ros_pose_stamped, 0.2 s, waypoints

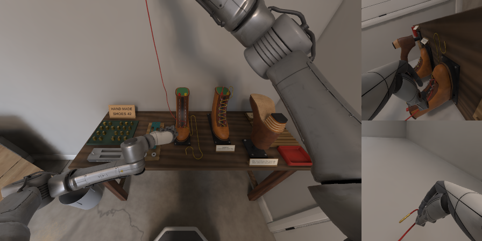R 691 135 814, 93 22 -28, 15 48 87, 0, tips 18 43 123, 19 56 125, 7 49 67, -11 46 60. L 591 65 142, 95 -7 -31, 7 100 0, 5, tips 17 -35 122, 18 -67 124, 7 -47 80, -11 -44 71. Base. Head 0 42. Camera 139 2 617, 74 0 -67, 0 -100 0
right_pose: {position: {x: 0.6907, y: 0.1350, z: 0.8145}, orientation: {x: 0.346, y: 0.721, z: 0.377, w: 0.467}}
right_gripper: {position: 0.0000}
right_thumb: {thumb_x: 0.0184, thumb_y: 0.0434, thumb_z: 0.1234}
right_index: {index_x: 0.0194, index_y: 0.0562, index_z: 0.1249}
right_middle: {middle_x: 0.0071, middle_y: 0.0487, middle_z: 0.0674}
right_ring: {ring_x: -0.0110, ring_y: 0.0462, ring_z: 0.0604}
left_pose: {position: {x: 0.5912, y: 0.0648, z: 0.1420}, orientation: {x: 0.030, y: 0.809, z: -0.022, w: 0.586}}
left_gripper: {position: 0.0054}
left_thumb: {thumb_x: 0.0171, thumb_y: -0.0352, thumb_z: 0.1222}
left_index: {index_x: 0.0184, index_y: -0.0668, index_z: 0.1236}
left_middle: {middle_x: 0.0071, middle_y: -0.0468, middle_z: 0.0801}
left_ring: {ring_x: -0.0110, ring_y: -0.0435, ring_z: 0.0709}
base: {forward: 0.0000, left: 0.0000, turn_left: 0.000}
head: {pan: 0.000, tilt: 0.732}

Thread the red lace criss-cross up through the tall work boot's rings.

right_pose: {position: {x: 0.6982, y: 0.1337, z: 0.7562}, orientation: {x: 0.315, y: 0.777, z: 0.336, w: 0.429}}
right_thumb: {thumb_x: 0.0193, thumb_y: 0.0523, thumb_z: 0.1200}
right_index: {index_x: 0.0207, index_y: 0.0484, index_z: 0.1207}
right_middle: {middle_x: 0.0070, middle_y: 0.0483, middle_z: 0.0678}
right_ring: {ring_x: -0.0110, ring_y: 0.0456, ring_z: 0.0606}
left_pose: {position: {x: 0.5916, y: 0.0646, z: 0.1418}, orientation: {x: 0.030, y: 0.809, z: -0.022, w: 0.586}}
left_gripper: {position: 0.0056}
left_thumb: {thumb_x: 0.0175, thumb_y: -0.0354, thumb_z: 0.1222}
left_index: {index_x: 0.0183, index_y: -0.0666, index_z: 0.1235}
left_middle: {middle_x: 0.0071, middle_y: -0.0470, middle_z: 0.0800}
left_ring: {ring_x: -0.0110, ring_y: -0.0435, ring_z: 0.0706}
